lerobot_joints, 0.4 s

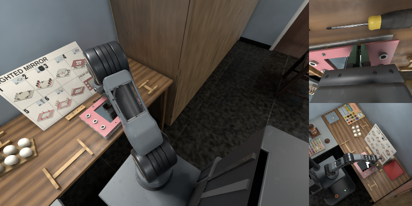R joints 21 39 93 0 48 -21, 528 -174 831, 0 1 -100, 1 -100 -1, 8. Torso joints 435. Base. Head -55 53. Camera -17 106 1454, 35 -50 -80, -82 -57 0
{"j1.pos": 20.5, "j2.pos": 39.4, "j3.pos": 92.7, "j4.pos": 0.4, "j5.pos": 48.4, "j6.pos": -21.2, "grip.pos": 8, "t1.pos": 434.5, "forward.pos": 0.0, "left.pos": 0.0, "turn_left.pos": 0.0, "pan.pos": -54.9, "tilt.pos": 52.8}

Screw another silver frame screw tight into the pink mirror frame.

{"j1.pos": 20.6, "j2.pos": 39.5, "j3.pos": 92.4, "j4.pos": 0.7, "j5.pos": 48.8, "j6.pos": 32.7, "grip.pos": 0, "t1.pos": 434.5, "forward.pos": 0.0, "left.pos": 0.0, "turn_left.pos": 0.0, "pan.pos": -54.8, "tilt.pos": 52.8}
